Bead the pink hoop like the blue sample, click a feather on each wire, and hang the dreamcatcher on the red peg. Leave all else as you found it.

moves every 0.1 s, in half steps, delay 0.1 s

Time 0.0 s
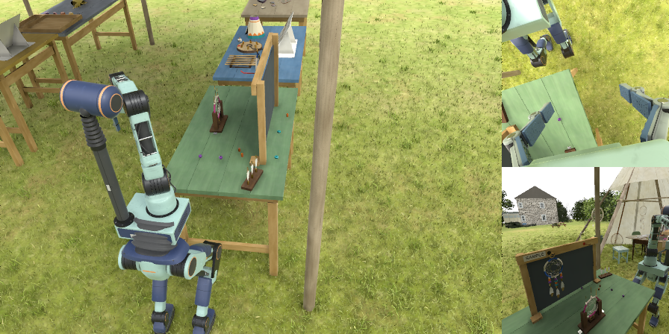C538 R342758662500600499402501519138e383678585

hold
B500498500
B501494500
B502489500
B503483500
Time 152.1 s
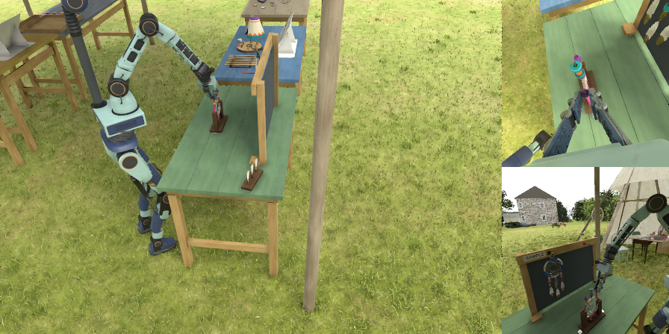C538 R429778784508585552599500485018e370651733

hold
R500500502500498500510
R500500502500498500507
hold
hold
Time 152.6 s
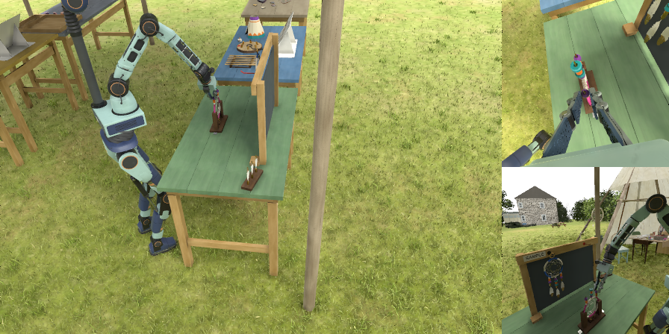C538 R429778784508585552599500486025e370651733

hold
hold
R503470494500502500500
R506444484500504500521
R512454461502508500500
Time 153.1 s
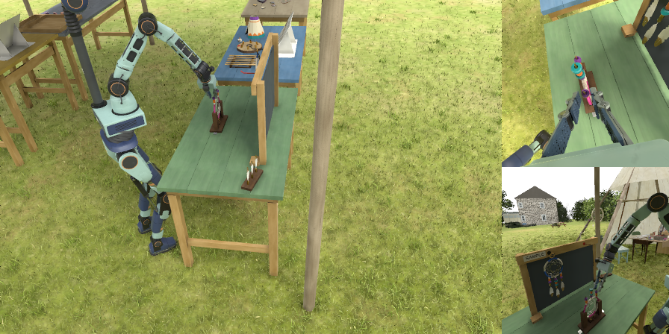C538 R430773783508585552599500485025e366649733

R519480434502512498500
R523504410504518498500
R526518400504520498500
R529528396504520498500
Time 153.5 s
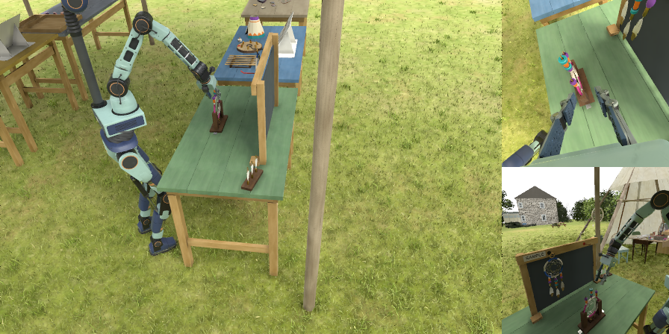C538 R435772766516583553596499473046e366648726

R529528396502520496500
R529528396502520496500
R529526398504522496500
R527526396504522496500
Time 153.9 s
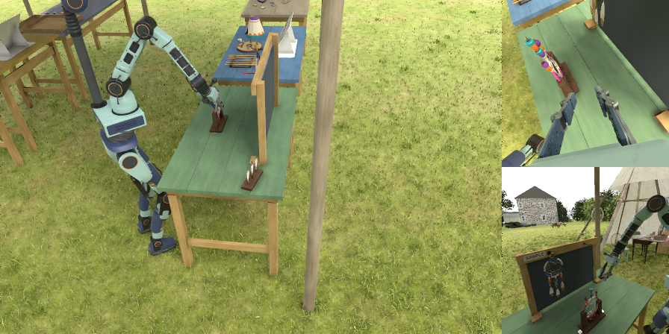C538 R441778743526581552591498458046e370651717

R527526394502520498500
R529526398502520498500
R529528398502522496500
R529526396502522496500
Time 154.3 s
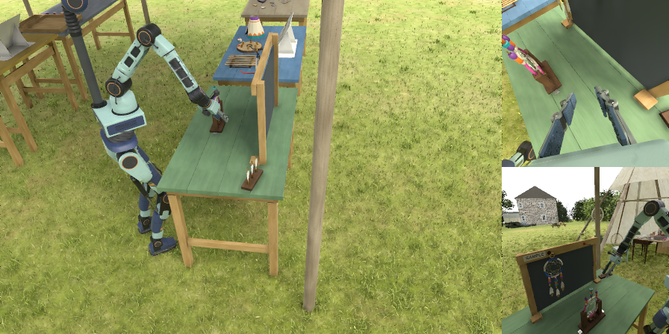C538 R448783721535579550583497445046e375657707

R529526396502522496500
R529526394504522496500
R527526396504520496500
R529526394502522496500
